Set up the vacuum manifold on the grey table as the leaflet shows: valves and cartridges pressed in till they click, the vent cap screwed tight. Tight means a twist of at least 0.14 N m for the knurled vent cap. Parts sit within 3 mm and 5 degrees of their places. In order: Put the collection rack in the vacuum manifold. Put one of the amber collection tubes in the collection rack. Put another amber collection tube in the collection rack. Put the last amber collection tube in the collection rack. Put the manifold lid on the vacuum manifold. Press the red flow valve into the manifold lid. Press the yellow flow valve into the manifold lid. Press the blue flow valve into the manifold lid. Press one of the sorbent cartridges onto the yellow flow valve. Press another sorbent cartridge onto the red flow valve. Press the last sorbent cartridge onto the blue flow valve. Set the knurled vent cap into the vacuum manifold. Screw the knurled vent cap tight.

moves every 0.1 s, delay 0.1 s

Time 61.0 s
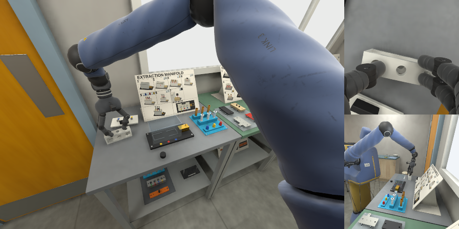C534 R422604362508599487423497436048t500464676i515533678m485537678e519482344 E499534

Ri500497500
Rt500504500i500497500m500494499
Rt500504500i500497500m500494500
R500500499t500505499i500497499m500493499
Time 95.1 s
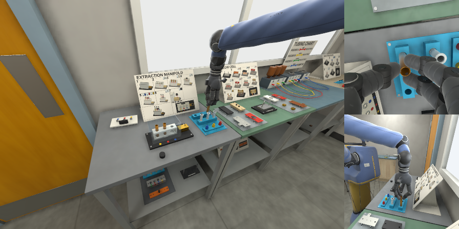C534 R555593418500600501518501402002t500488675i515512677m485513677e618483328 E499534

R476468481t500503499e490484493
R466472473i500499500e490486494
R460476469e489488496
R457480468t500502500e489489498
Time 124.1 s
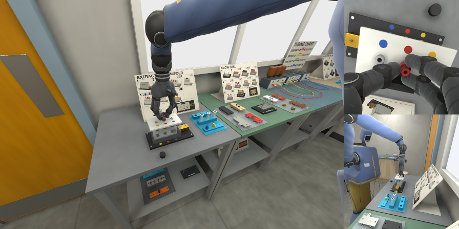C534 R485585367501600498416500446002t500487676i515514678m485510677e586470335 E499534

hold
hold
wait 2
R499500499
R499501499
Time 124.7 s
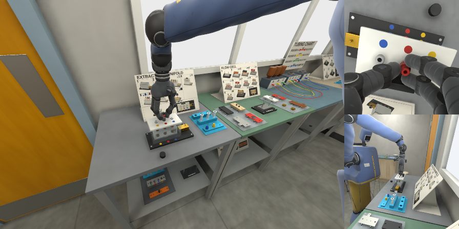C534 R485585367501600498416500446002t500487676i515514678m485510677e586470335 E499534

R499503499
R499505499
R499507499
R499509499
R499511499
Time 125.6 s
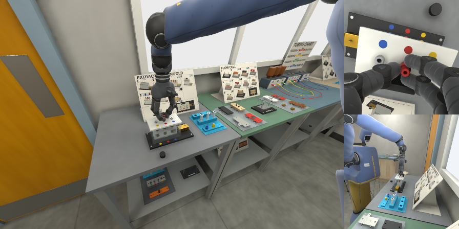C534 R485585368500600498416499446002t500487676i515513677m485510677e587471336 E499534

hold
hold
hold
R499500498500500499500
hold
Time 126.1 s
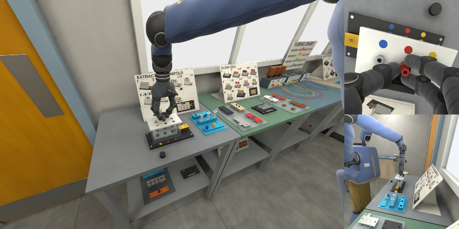C534 R485585367500600498416499446002t500487676i515513677m485510677e587471335 E499534

Rm500490496
hold
R500499498
hold
R500500499
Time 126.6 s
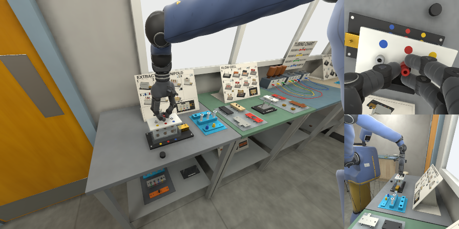C534 R485585367501600498416500446002t500487676i515514677m485510677e586471335 E499534

hold
hold
R499499499
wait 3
Rt500509496i500492497m500493497
Rt500502500i500499500m500499500
Rt500499500i500501500m500501500
Rt500498500i500502500m500503500
Rt500496500i500503500m500504500
Rt500494500i500505500m500506500
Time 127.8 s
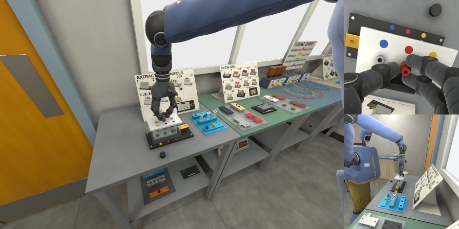C534 R485585367501600498416500446005t500485676i515515678m485512677e587471335 E499534

Ri500506500m500508501
Ri500506500m500509501
Rt500498500i500505500m500507501
Ri500500501m500502500
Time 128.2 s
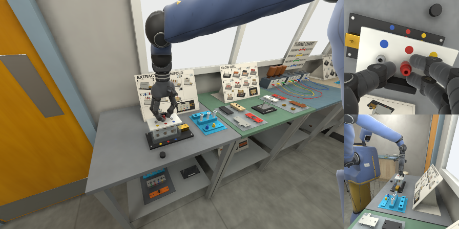C534 R485585367501600498416500446018t500480676i515521678m485520678e586471335 E499534

R499496499i500498500m500499500
R499489499i500497500
R500482499
R502476499
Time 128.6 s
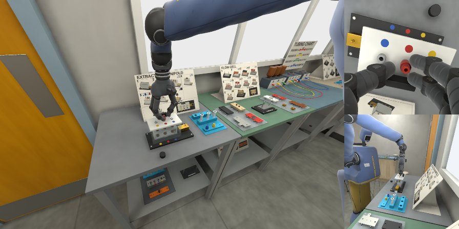C534 R485582367501600498416500446018t500479676i515521678m485520678e587470334 E499534

R510476501
R525484505e519489482
R540494508500500500500e526485475
R548501510e533493478
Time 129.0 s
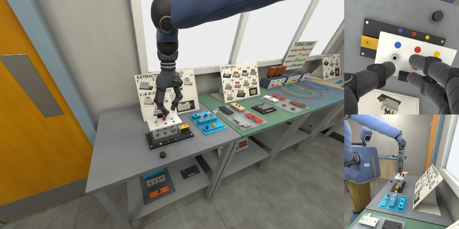C534 R493575369501600498416500446018t500479676i515520678m485520678e591466329 E499534

R549506510e537505487
R549511511501500500500e538511490
R549512511e537512490
R549514509e535513491
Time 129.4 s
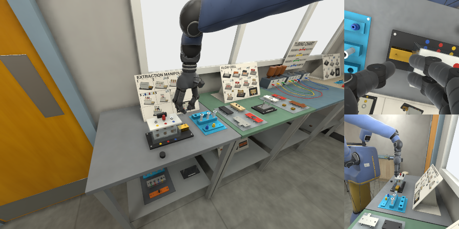C534 R515578374500600499416499446018t500479676i515520678m485520678e606466321 E499534

R548515509e533515491
R547517510e532516491
R547519510e532517492
R546522510e534523495
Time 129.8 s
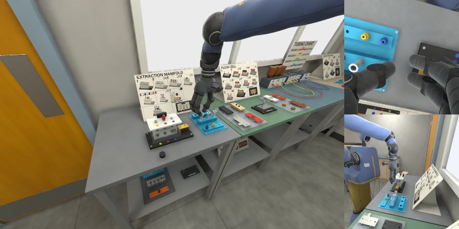C534 R536586378500600499416499446018t500479676i515520678m485520678e621472316 E499534

R543525509501500500500e533528497
R539528508
R531527506
R518522503
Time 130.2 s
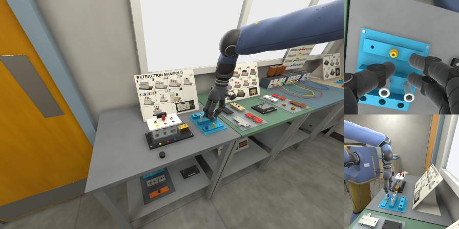C534 R554598382499600499416499446018t500479676i515520678m485520678e635482314 E499534

R507515501
R501506499
hold
R499498499
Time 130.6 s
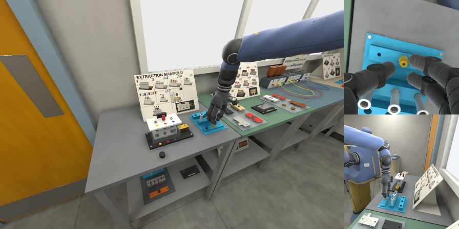C534 R558603383500600499416499446018t500479676i515520678m485520678e638487315 E499534

hold
R499500499t500501500
R499501499t500504499i500497499m500497499
R498503499t500501500i500499500m500500501
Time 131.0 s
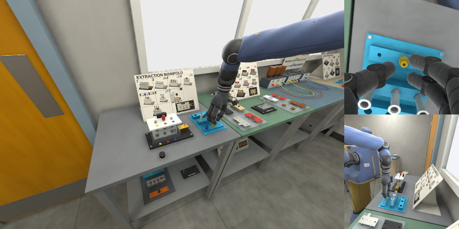C534 R558604383500600500416500446018t500479676i515520678m485520678e638487315 E499534

R498504499501501499500t500504499i500497499m500497499
R498504499t500499501i500500501m500500501
R499504499
R499505499
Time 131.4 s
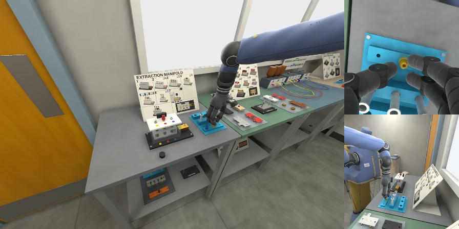C534 R557606383501600500415501447014t500482676i515518678m485518678e638488316 E499534

R499505499
R499504499t500499500
R499504498e501502501
R499504498
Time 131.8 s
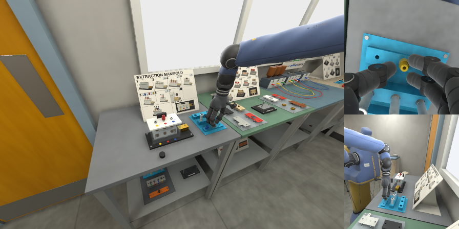C534 R557608383501600500415501447016t500480677i515519678m485519678e638489317 E499534

R499504499
R499505499
R499504499
R499504499
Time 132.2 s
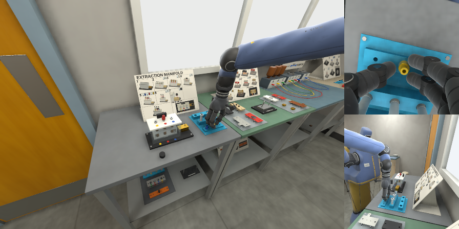C534 R557611383501600500415501447016t500480677i515519678m485519678e638490317 E499534

R499504499
R499498499
hold
R499499499
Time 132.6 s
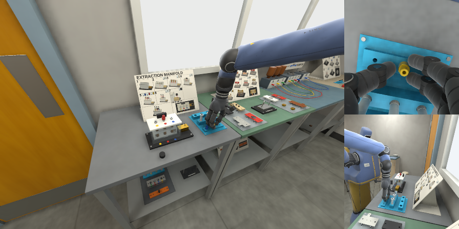C534 R557612383501600500415501447016t500480677i515519678m485518678e638490318 E499534

hold
hold
hold
Rt500501500i500498500m500499500
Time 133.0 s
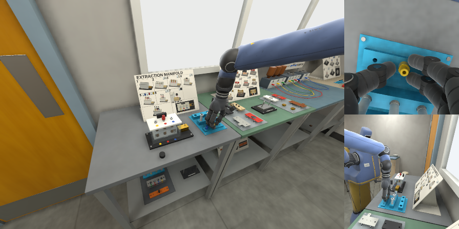C534 R557612383500600500415501447016t500480677i515519678m485518678e638490318 E499534

Rt500505500i500494500m500494500
hold
Rt500505500i500494500m500494500
Rt500501500i500494500m500499500
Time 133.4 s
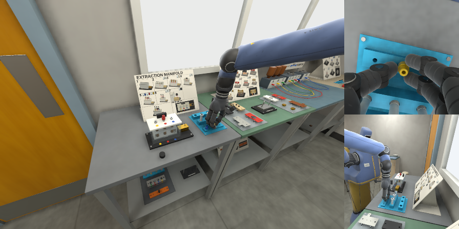C534 R557612383501600500415501447008t500483677i515514679m485514679e638490318 E499534

Ri500497499
Rt500505498i500497498m500496498
Rt500509496i500495497m500493497
hold
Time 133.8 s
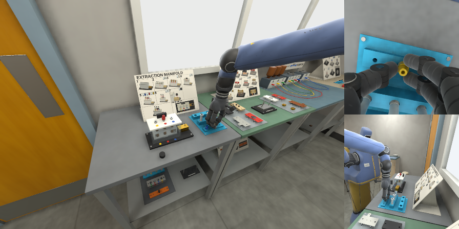C534 R557612383501600500415501447006t500484677i515512678m485513678e638490318 E499534

hold
hold
R499495499m500494498
R499490499i500495498
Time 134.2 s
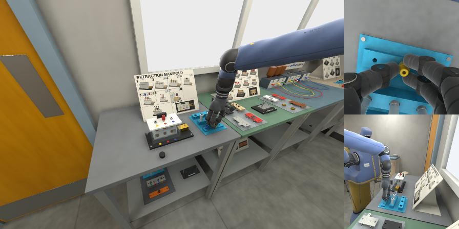C534 R557612383501600500415501447004t500485676i515512678m485513678e638490318 E499534

R499484499500499500500
R498478499500498500500
R490471497500493500500t500508497m500493498
R479465494500486500500e487480496
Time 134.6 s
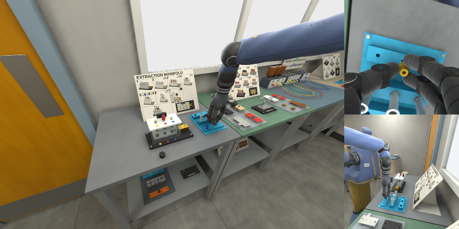C534 R557604383500600500417500445004t500485676i515512678m485513678e638488316 E499534

R467464491500481500500i500494498e479475499
R459467490500479500500m500493497e474476503
R456471489500479500500t500509497e472479505
R455474489499479500500m500492497e471481506
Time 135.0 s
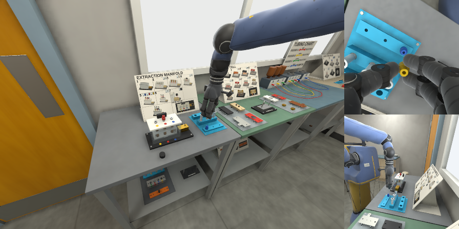C534 R543591380500600501435501424004t500485676i515511678m485512678e630478315 E499534

R454476488499479500500e470482506
R453478488500479500500t500509496e469483507
R452479487500479500500e469484507
R451480487500479501500e467485507
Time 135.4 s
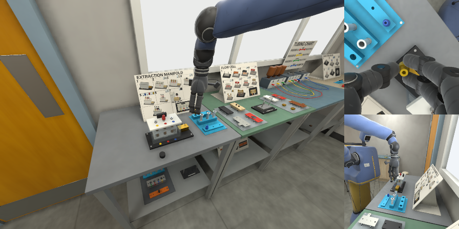C534 R523581375501600501462501407004t500485676i515511678m485512678e616469317 E499534

R450483488500479501500e466486506
R450484487500478501500
R450486487500478500500
R449488487500479500500e462489507
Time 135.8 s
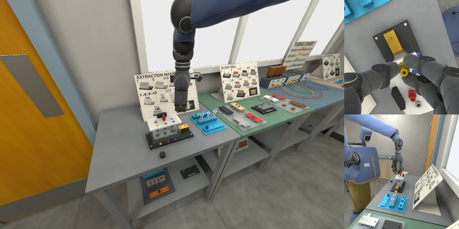C534 R502574370501600501494501400004t500485676i515511678m485512678e600461320 E499534

R448493487499479501500e461491507
R449497487499479501500
R456506489500481501500
R467516491500483501500
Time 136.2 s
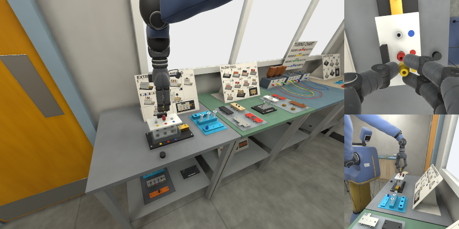C534 R481572365501600500525500403004t500485676i515511678m485512678e583456322 E499534

R481521495500489501500
R492519498500495501500
R498512499
R500504499
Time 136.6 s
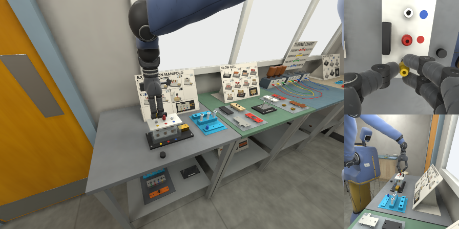C534 R474580363500600500538500408004t500485676i515511678m485512678e575459327 E499534

R499500498
hold
hold
R499501499501500499500t500514494i500490496m500488495
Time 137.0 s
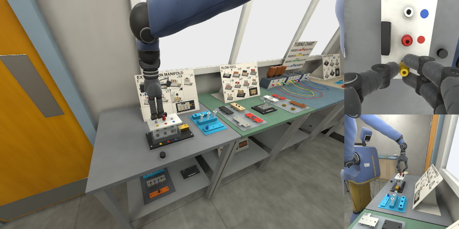C534 R474581363500600500538500407004t500485676i515511678m485512678e575460328 E499534

R499503498502500499500t500515493i500489495m500487494
R499504498502500499500i500488495e494498499
R499504498t500515493m500486494e495499500
R499504498501501499500i500491496e497502502
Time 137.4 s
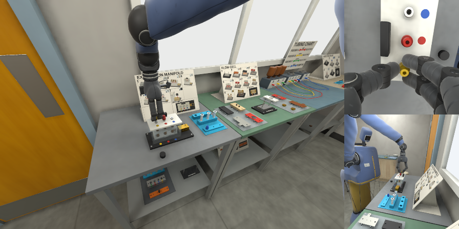C534 R474583363501600502538501408002t500486676i515509677m485512678e574459328 E499534

R499504499
R499504499
R499504499
hold
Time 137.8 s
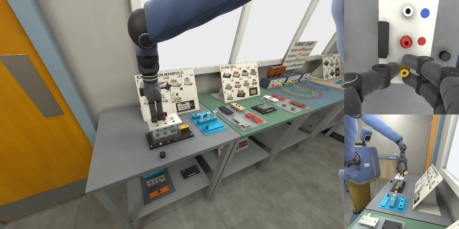C534 R474585363502600503537502407002t500486676i515509677m485512678e573460328 E499534

R499499499
hold
hold
hold
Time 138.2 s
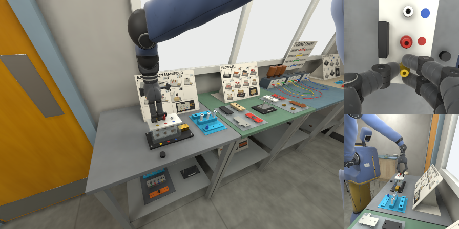C534 R474584363502600503537502407002t500486676i515509677m485512678e573460329 E499534

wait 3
R499502499
R499504499
R499506499
R499508499
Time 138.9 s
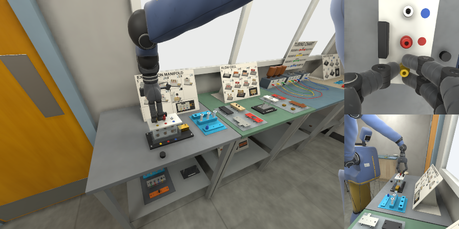C534 R474585363502600503537502407002t500486676i515509677m485512677e573460329 E499534

R499509499i500492498
R499511499i500490496m500488495
R499513499
R499514499
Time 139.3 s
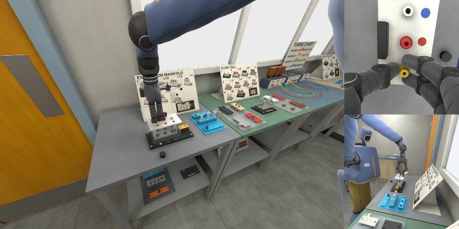C534 R474586364502600503537502407001t500486675i515509676m485511677e572461330 E499534

R499499499
hold
hold
hold
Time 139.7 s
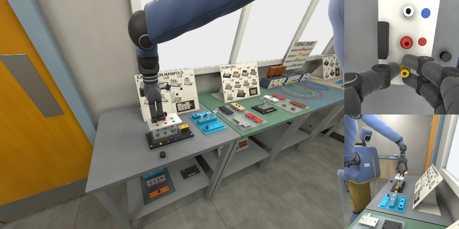C534 R474585363502600502537501407001t500486675i515509676m485512677e573461330 E499534

hold
hold
R498500498
R499499498
hold
R499499498
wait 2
Rt500511496i500492497m500490497
Rt500504499i500497499m500497499
Rt500499500i500501500m500501500
Rt500498500i500502500m500502500
Rt500497500i500504500m500503500
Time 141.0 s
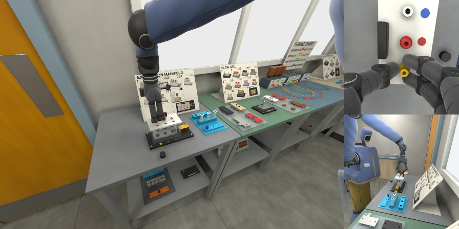C534 R474585363502600503537502407003t500485676i515510677m485513678e573461329 E499534

Rt500497500i500504500m500504500
Ri500504500m500504500
Ri500504500m500504500
Ri500504500
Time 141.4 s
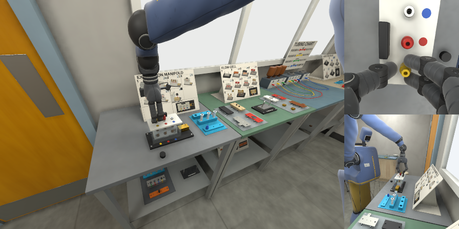C534 R474585363502600503537502407009t500482676i515512676m485515677e573461329 E499534

Rm500503500
R498498498i500503501
R498491498i500502501
R499483499m500499500
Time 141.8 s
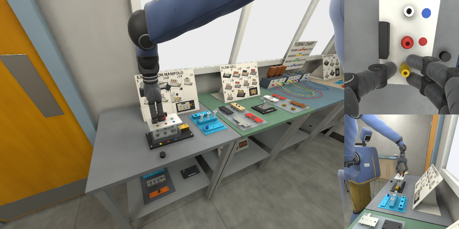C534 R474585363502600503537502407013t500481676i515516676m485519677e573460329 E499534

R502474499500503500500
R507470500500507500500t500499500i500501500m500500501e509489487
R522476504500514500500i500502501e521493488
R537486508500520500500t500498501e534501491
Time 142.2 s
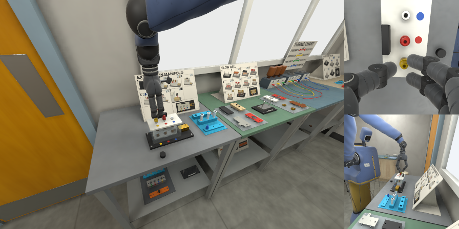C534 R475576363502600503533502406013t500481676i515517677m485518677e575457325 E499534

R548497511499523500500m500501500e542509495
R551505511499524500500i500501500e542513497
R550510510500525500500i500501500e542515498
R548513510500524500500e540516498
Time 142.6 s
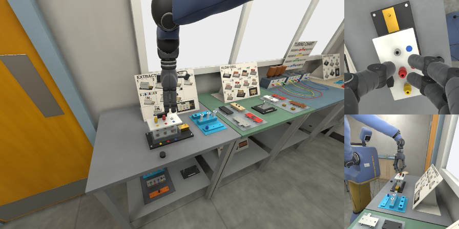C534 R494573368501600501501501400017t500479677i515519678m485519678e592459321 E499534

R548515510500524500500
R548517510500525499500
R547520509500525499500e536521498
R546522509500524500500e535521496
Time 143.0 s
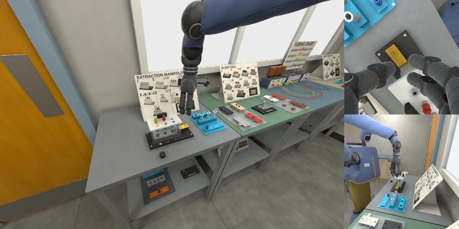C534 R516580372501600501465501406017t500479677i515519678m485520678e610467320 E499534

R545523509500524500500
R544525509500525500500
R540530508500524499500
R534531507500522499500e525525501
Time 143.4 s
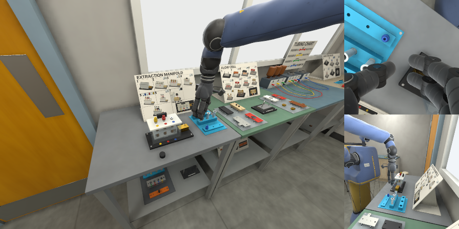C534 R535591377500600500433500425017t500479677i515519678m485520678e625477318 E499534

R521526504500517500500e516519502
R510518502501511500500
R503509500501505499500
hold
